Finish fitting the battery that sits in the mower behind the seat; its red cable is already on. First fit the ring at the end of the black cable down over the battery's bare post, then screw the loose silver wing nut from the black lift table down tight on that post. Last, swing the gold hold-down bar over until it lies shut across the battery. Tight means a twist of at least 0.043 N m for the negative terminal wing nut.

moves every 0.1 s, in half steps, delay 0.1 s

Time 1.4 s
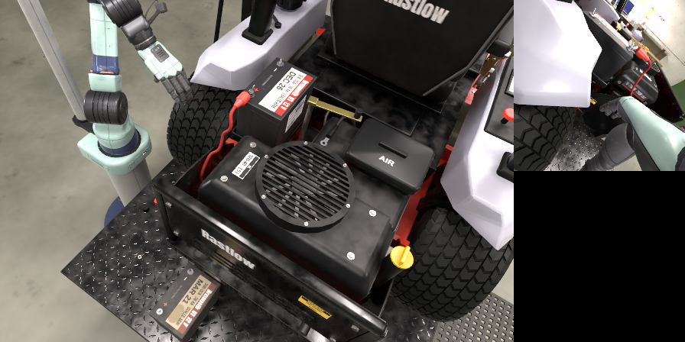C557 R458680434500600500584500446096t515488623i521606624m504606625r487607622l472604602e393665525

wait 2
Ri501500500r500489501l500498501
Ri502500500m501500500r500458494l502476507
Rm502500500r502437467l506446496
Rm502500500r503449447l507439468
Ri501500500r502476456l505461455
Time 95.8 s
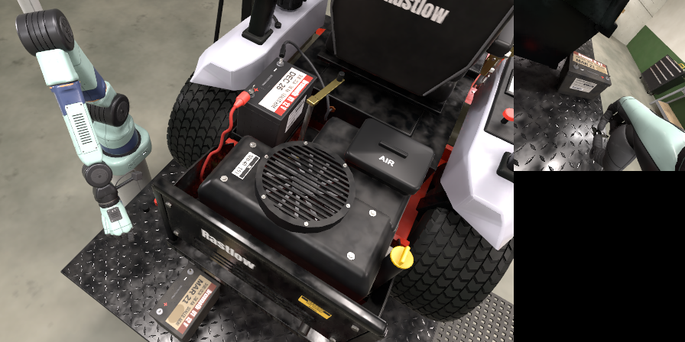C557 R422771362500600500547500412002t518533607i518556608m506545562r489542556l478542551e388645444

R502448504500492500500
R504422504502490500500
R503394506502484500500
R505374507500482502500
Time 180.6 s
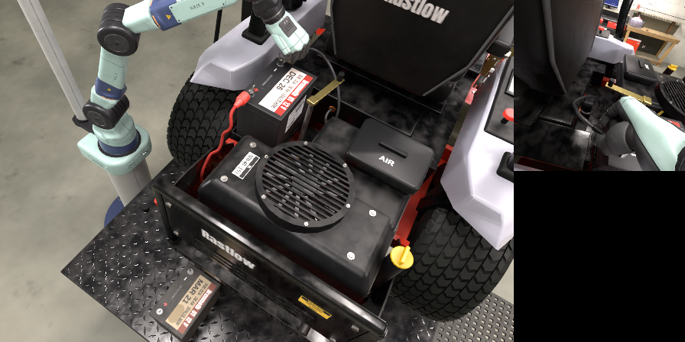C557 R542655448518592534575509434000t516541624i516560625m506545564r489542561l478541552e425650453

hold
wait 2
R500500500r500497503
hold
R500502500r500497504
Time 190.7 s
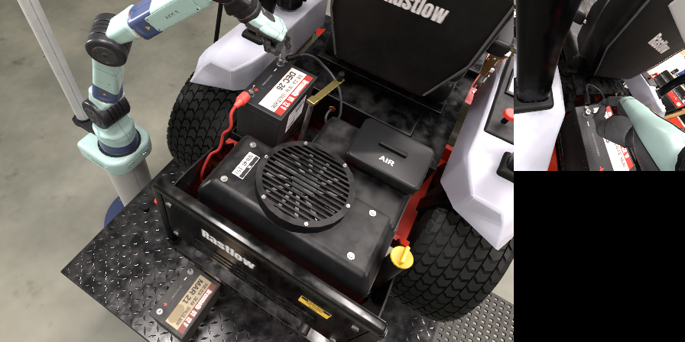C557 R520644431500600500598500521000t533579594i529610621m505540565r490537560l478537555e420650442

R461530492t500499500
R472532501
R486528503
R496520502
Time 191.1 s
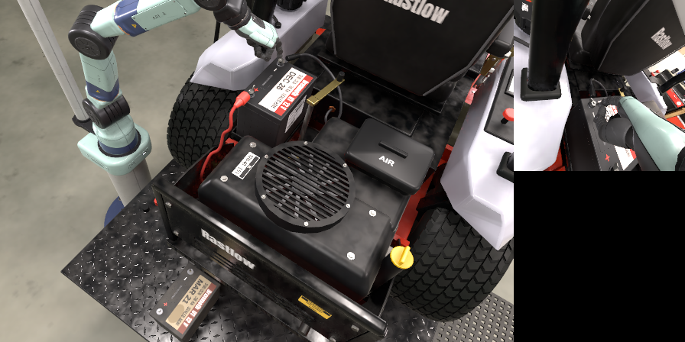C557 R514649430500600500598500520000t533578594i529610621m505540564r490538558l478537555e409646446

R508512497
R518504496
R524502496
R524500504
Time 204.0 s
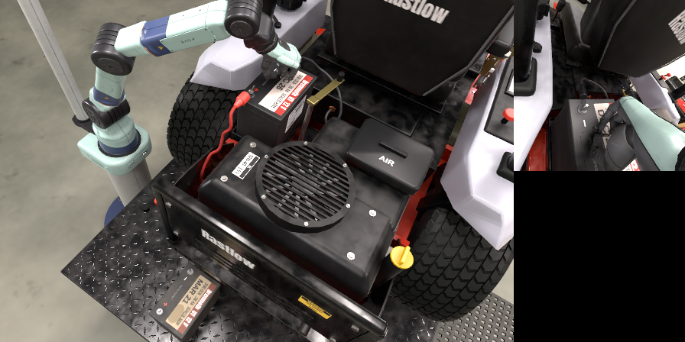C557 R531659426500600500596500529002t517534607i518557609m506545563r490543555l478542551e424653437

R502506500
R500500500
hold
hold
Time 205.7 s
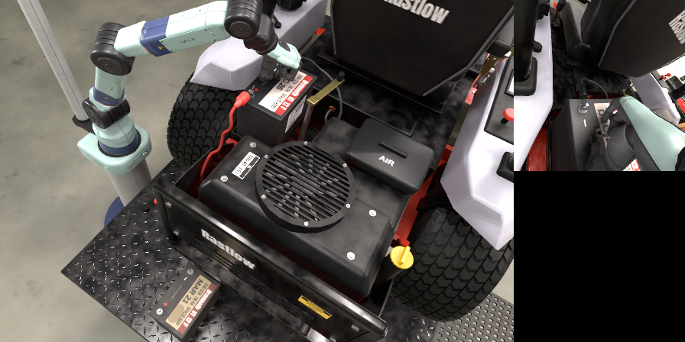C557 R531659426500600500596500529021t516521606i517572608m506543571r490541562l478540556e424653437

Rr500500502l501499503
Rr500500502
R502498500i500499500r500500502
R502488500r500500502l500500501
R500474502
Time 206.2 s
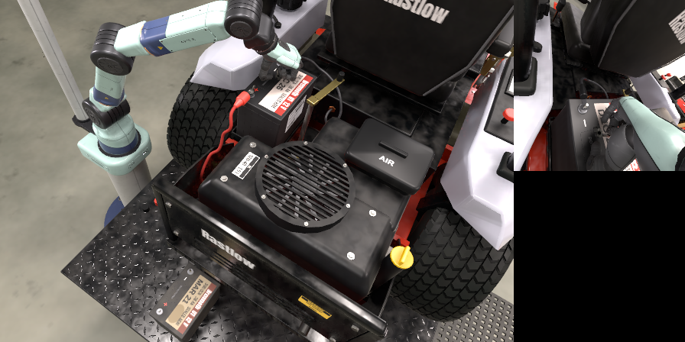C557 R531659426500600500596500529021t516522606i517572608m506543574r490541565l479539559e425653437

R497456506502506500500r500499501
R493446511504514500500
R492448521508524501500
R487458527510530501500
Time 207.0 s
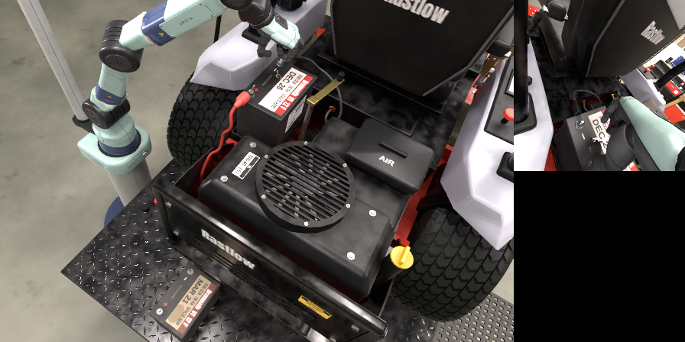C557 R528645433500600508600500506021t516522606i517572608m506543574r490540566l479539559e428653442

hold
hold
R506496505504508498500
R513492509508518497500
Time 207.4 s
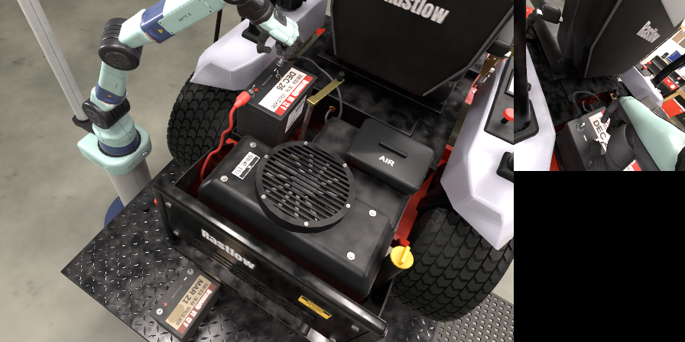C557 R528645433500600509600499503021t516522606i517572608m506543574r490540566l479539559e428653442

R523488514511528495500
R529486517512532495500
R530484519515534493500
R530486519517536493500
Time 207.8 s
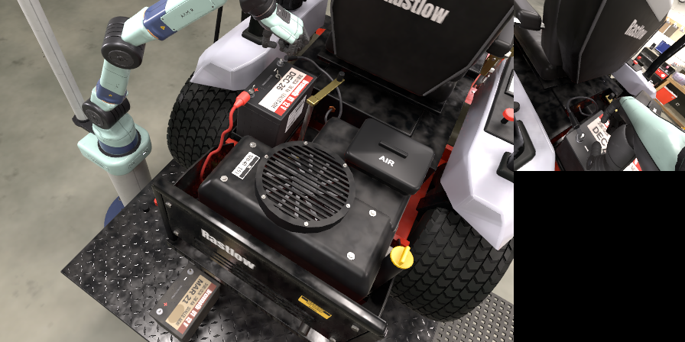C557 R533642436505599516599497485021t516522606i517572608m506543574r490540566l479539559e430653444

R528490523516536495500
R528498527516536499500
R523508532518536506500
R521514534517536508500
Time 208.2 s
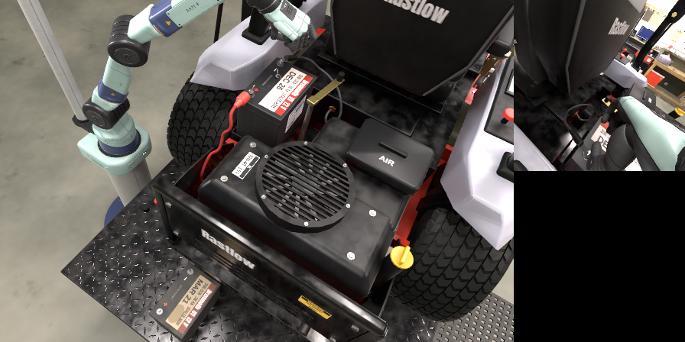C557 R538641441511596524593499463021t516522606i517572608m506543574r490540566l479539559e433654448

R517518536517534510500
R517518536517534510500
R515516532515528509500
R512512525511522507500
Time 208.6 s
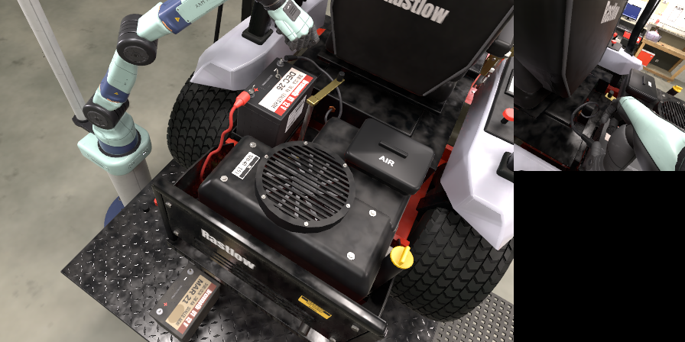C557 R541644448511594532583509445021t516522606i517572608m506543574r490540566l479539559e437656452

R507508515506514505500
hold
hold
hold
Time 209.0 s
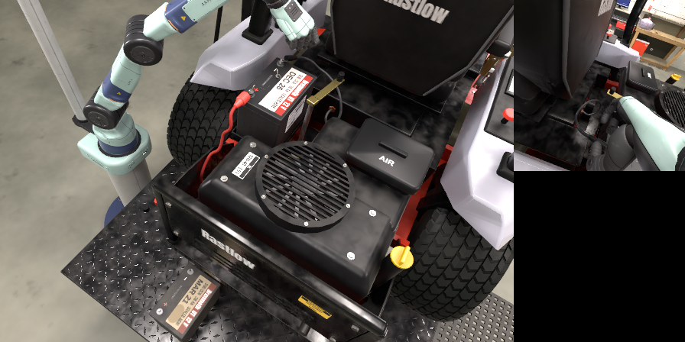C557 R542645450511594534580512441021t516522606i517572608m506543574r490540566l479539559e439657453

hold
Rt501498504i499504506
Rt501490513i498514514
Rt501478517i498526516
Rt501471512i500528509
Rt500476505
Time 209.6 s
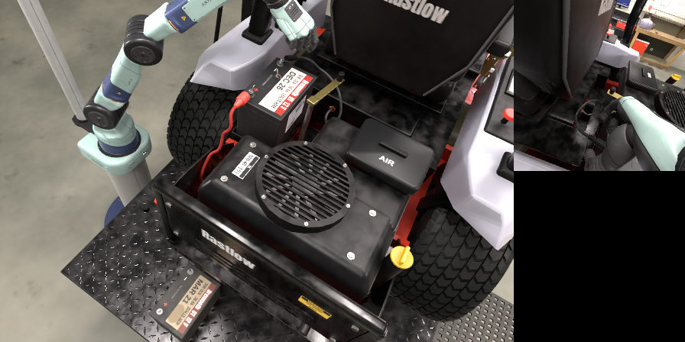C557 R542645449511594534580512441055t518501623i514599625m506543574r490540566l479539559e439657453

Rt498487500i501507499
Rt497496499
hold
Rt499508501i500495501
R500502500t500515502i500489502
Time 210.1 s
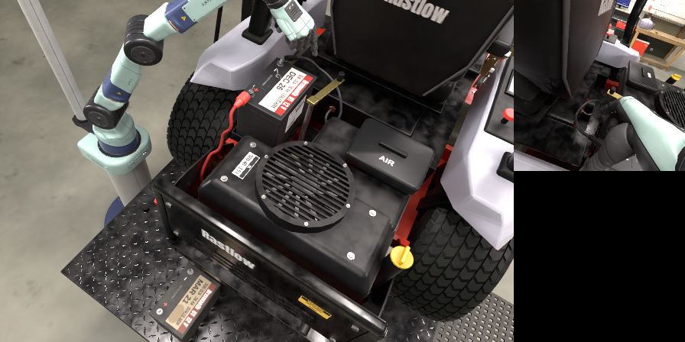C557 R542645449511594533580512441071t515488623i515605624m506543574r490540566l479539559e439657453

R500504500t500514501i500487501
R502508500500500502500i500487500
R502510500498500502500i500489500
R502512500t500502499i500488500
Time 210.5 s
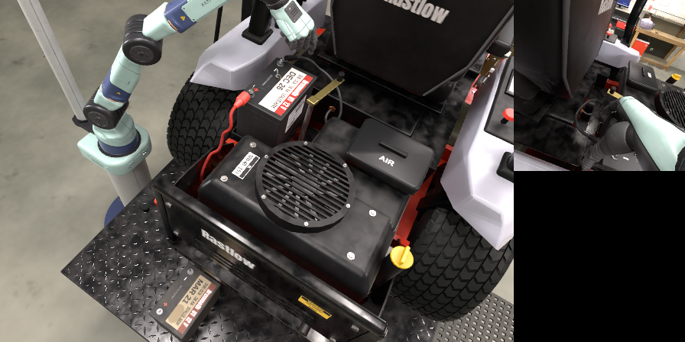C557 R542646449511594533580512441047t515504627i515589625m506543574r490540566l479539559e439657453

R500512500496500502500t500501498i500488500
R500512500t500508499i500488500
R500514500496500504500t500510500i500488500
R500514500t500511500i500488500
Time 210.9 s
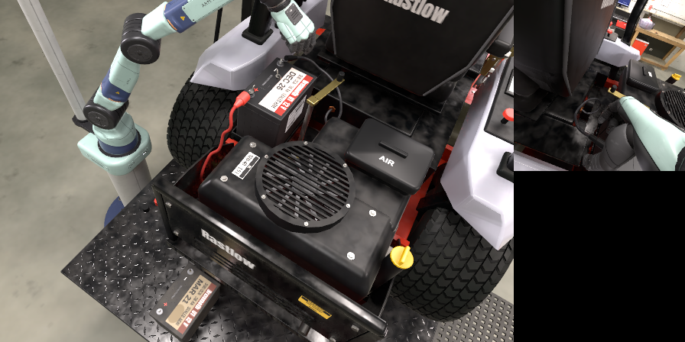C557 R542649449510594532580512441035t515509624i515574625m506543574r490540566l479539559e437655453

R500516500496500504500t500511500i500495500
R500514502t500510500i500494500
R500514500496500502500t500511500
R502514500i500498500
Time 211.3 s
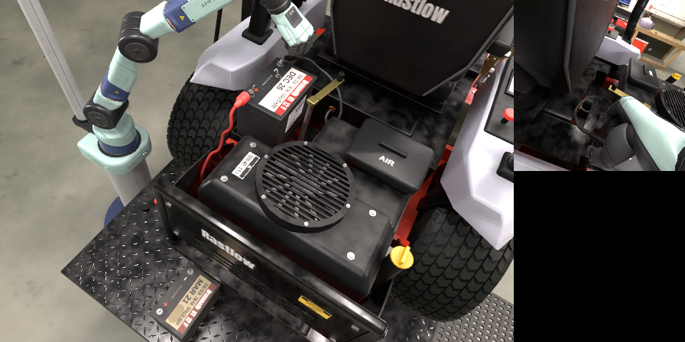C557 R542651450508595530579512440018t515522625i515565626m506543574r490540566l479539559e436655453

R500514500498500504500t500509498i501489497m500500499r500500499
R500514502498498504500t500504500i500499500m500500501r501500500
R500514502496498504500t500509498i501491498m500500499r500500499
R500514500t502519494i503484494m500500497r500500497l501501498
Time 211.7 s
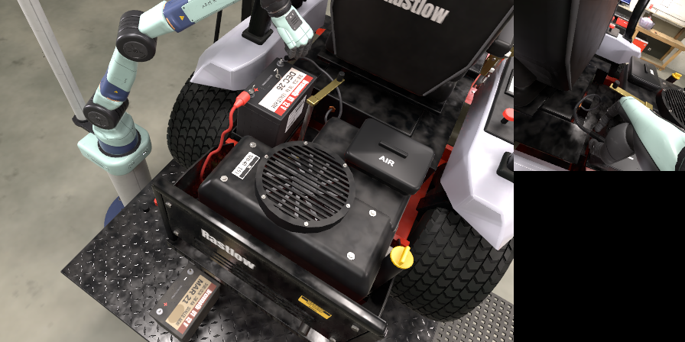C557 R542654450506596528579512441006t515530624i516559625m506543574r490540566l479539559e435654454

R500512500t500499501i500504501m499500500r500500501l500501500
R502512500498500502500t499494502i498510502m500500502l500500501
R502510500m500500502r500500502
R502510500498500502500i499505501
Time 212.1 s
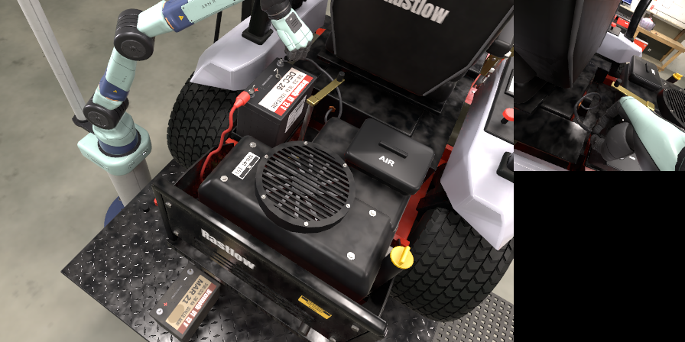C557 R542656450505596526580512441004t515533624i516560625m506543574r490540566l479539559e434654454

R500508500498500502500
R500508500t500499500
R500508500
R500506500
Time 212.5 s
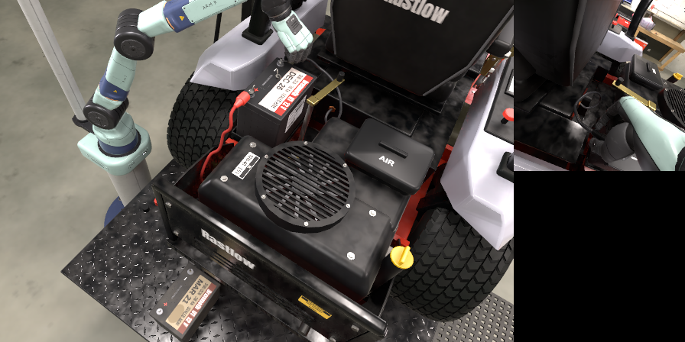C557 R542657450504597525579512441007t515531624i515563625m506544574r490540566l479539560e434653454

R500504500
hold
hold
hold
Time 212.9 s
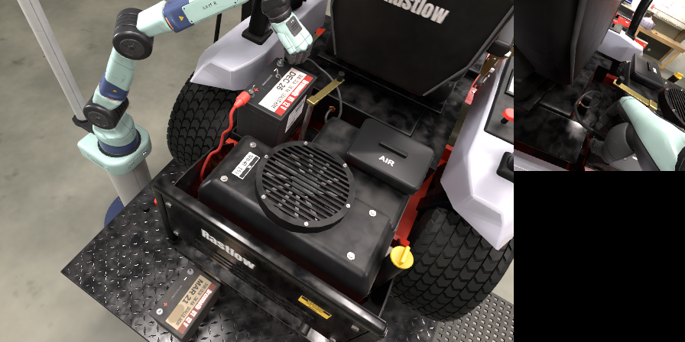C557 R542658449504597525579512440007t515531624i515563625m506544574r490540566l479539560e433653454

Rt500505500i500495500
hold
Rt500505500i500494500
Ri500500499
Rt500505498i501494498r500500499l500500499
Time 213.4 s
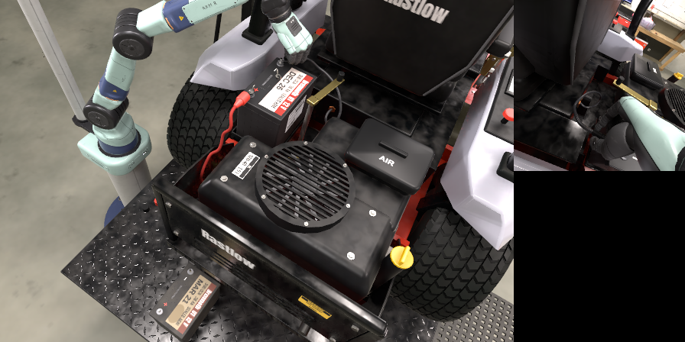C557 R542658449504597525579512440002t515534625i515560626m506543574r490540566l479539560e433653454

Rt501510496i502489496m500500497r500500497l501500498
Rt502514495i503484495l501500497
Rm500500497r500500497
Rm500500497r500500497l501500497
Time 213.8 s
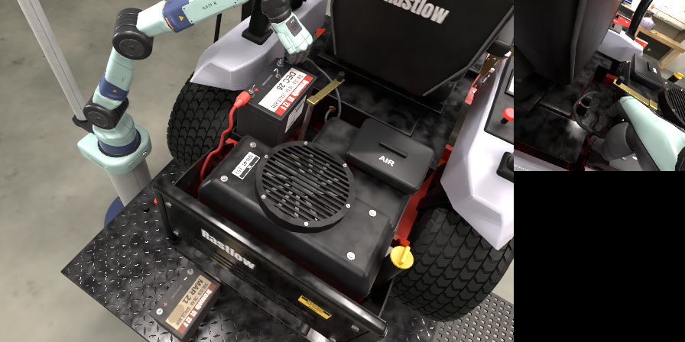C557 R542658449504597525579512440000t515535624i516558625m506544572r490540564l479539557e433653454

Rm500500497r500500497
Rm500500497r500500497l501500498
Rm500500497r500500497l500500498
hold
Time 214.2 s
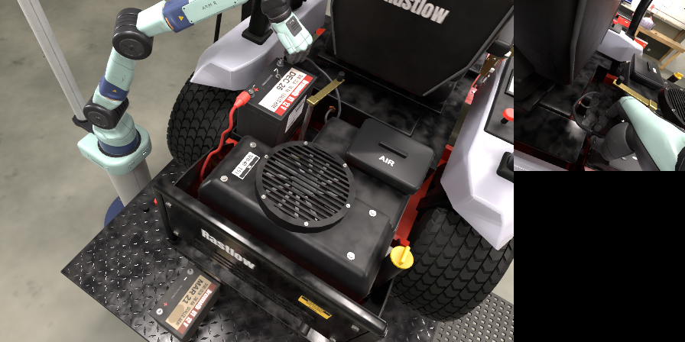C557 R542658449504597525579512440000t516535624i517557625m506544568r490540560l480539555e433653454

Rm500500497r500501498l500501498
hold
Rm500500497r499501498
Rm500501498r499501499l500501499
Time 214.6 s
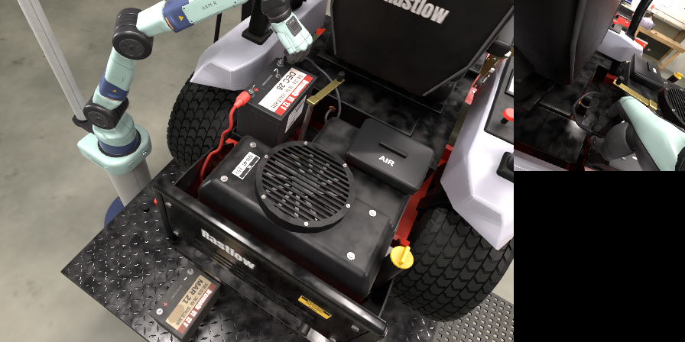C557 R542658449504597525579512440001t516535624i517557625m507544564r490541557l479540552e433653454

hold
hold
Rr500501499l500501499
hold
hold
Rm500500499r500502499
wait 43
Rt500512496i501489496m500500501r500499501l500500501
R500502500t500505498i500496498m500498504r500497503
Rt500498500i499503500m500499506r500498508l501498505
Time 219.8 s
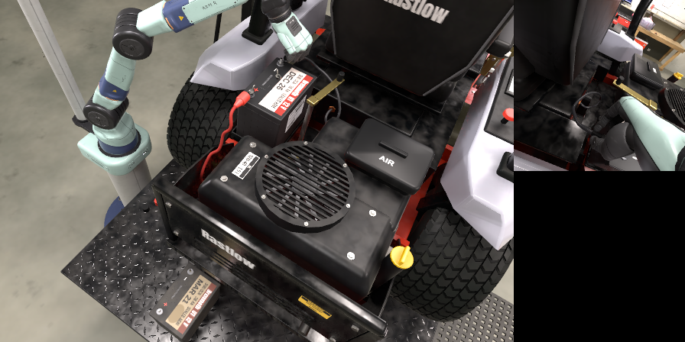C557 R542658450504597525579512440001t515535624i516557625m507544564r490542557l478542552e433653454

Rt499496500i499505500m500499509r500498509l501498507
Rt499496500i499505500
Rm500500505r500500502l500499504
R500502500498500500500t500499500r500500501
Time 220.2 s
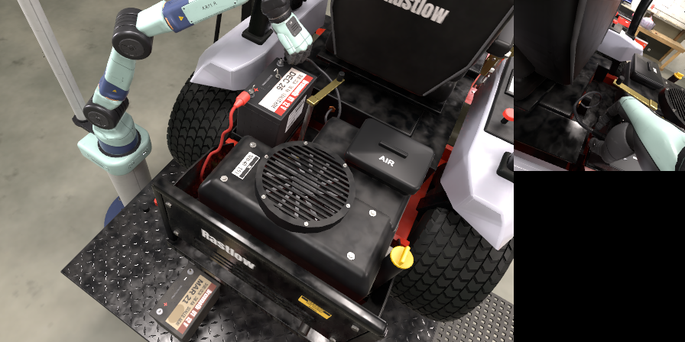C557 R542658449504597525579512440007t515531624i515563625m507543572r490540565l479539559e433653454

R500504500498500502500m500500502
R500506502i500499500
R500506502498500502500
hold
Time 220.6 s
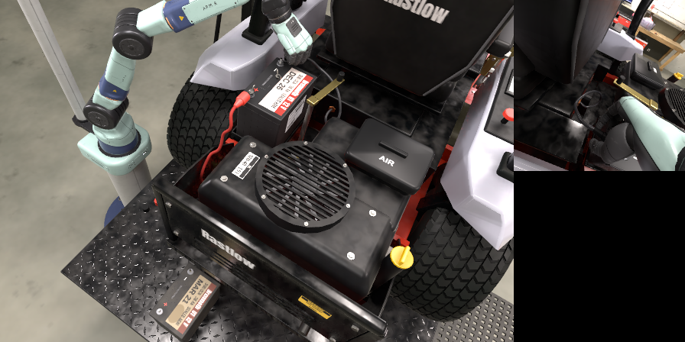C557 R542659450503597524579512440007t515530624i515563625m507543574r490540566l479539559e433653454

R500502500
hold
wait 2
Rt500504500i500496500
hold
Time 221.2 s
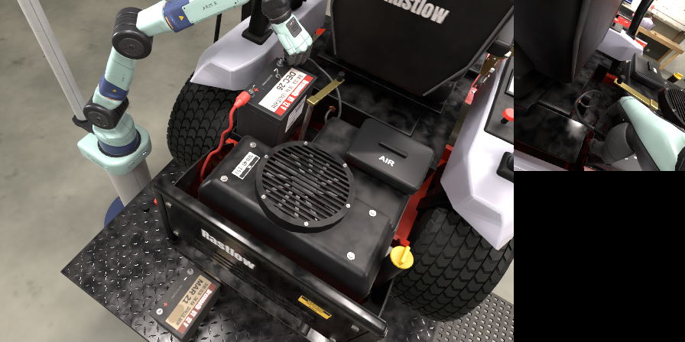C557 R542659450503597524579512440007t515531624i515563625m507543574r490540566l479539559e433653454

Rt500504500i500495500
Rt500504500i501495500
Ri501495500
Rt500499500i500499500
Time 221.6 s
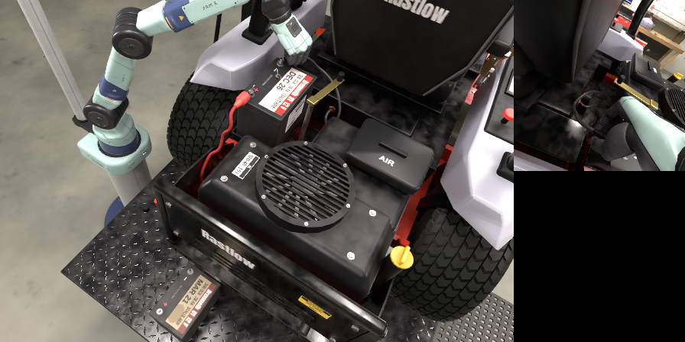C557 R542659450503597524579512440001t515535624i516558626m507543574r490540566l479539559e433653454

Rt501504499i501495498m500500499
Rt501509497i501490496m500500497r500500497l501501498
Rt501513496i502487495
Rt501513496i502487496m500500497r500500497l501500497
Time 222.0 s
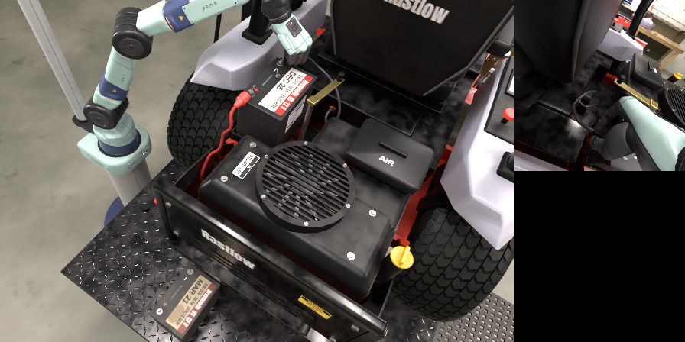C557 R542660450503597524579512440000t515536624i516556625m507543573r490540564l479539558e433653454

Ri502487496m500500497r500500497l500500498
Ri502488495m500500497r500500497l500500498
Rt501513496i502487495m500500497r500500497l500500498
Rt501514496i502487495m500500497r500500497l500501498
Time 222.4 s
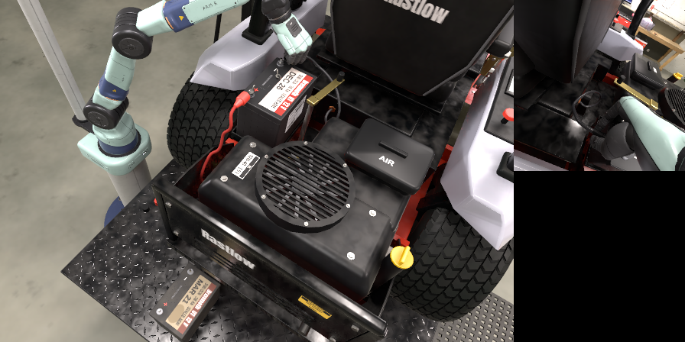C557 R542660450503597524579512440000t516536624i516555625m507543569r490540561l479540556e433653454

Rt501514495m500500497l500501498
Rm500500497r500501498l500501498
Rm500500497r500501498l500501498
hold
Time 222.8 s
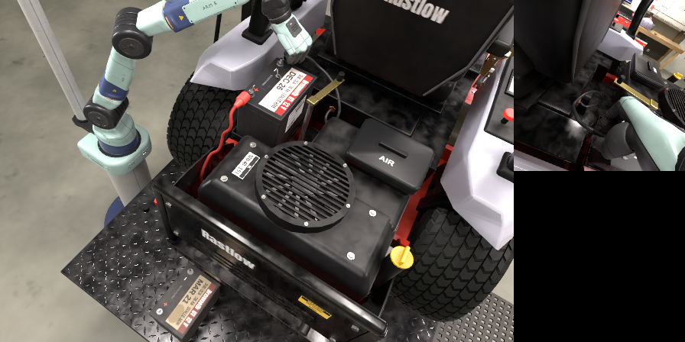C557 R542659450503597524579512440000t516537624i516555625m507543565r490540558l479541553e433653454

R500498500
R500496500504500498500m500501499r499501499l500501499
R500494500507500495500
R498492498511500493500
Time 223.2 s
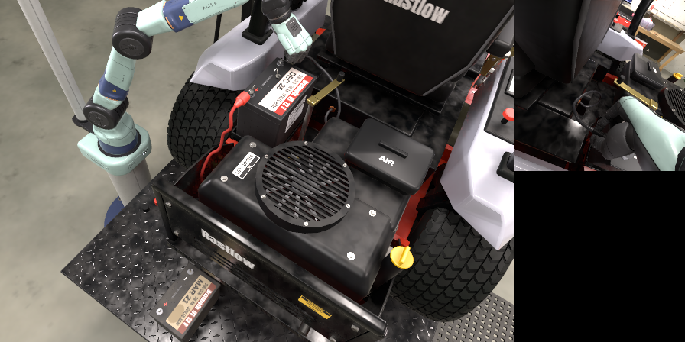C557 R542659450504597525579512440000t516537624i516555625m507544564r490541557l478542552e432653454

R498490498511500491500m500501499r500502499
R498488496513502491500
R498488498513502489500
R498488498513502489500
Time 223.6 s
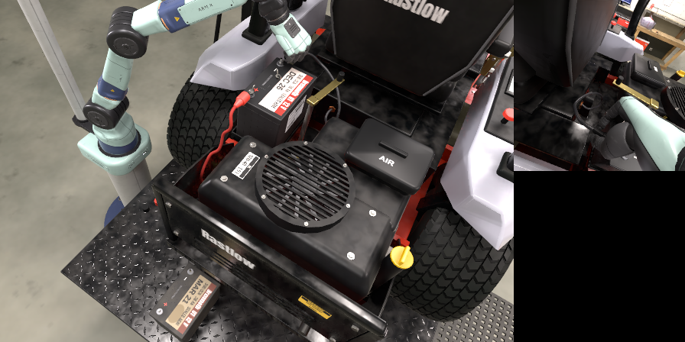C557 R542658450509595531579512441000t517539623i516554625m507545563r490543556l478542551e429651453

R498490498511500491500
R498492498509500495500
R498492498507500495500
R498494498504500496500
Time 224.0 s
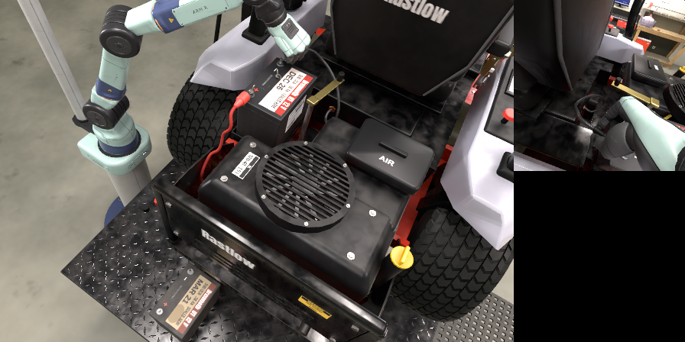C557 R542656450514592537580512441000t517539623i516554625m507545562r490543556l478542551e426650452

R498496498504500496500
hold
hold
hold
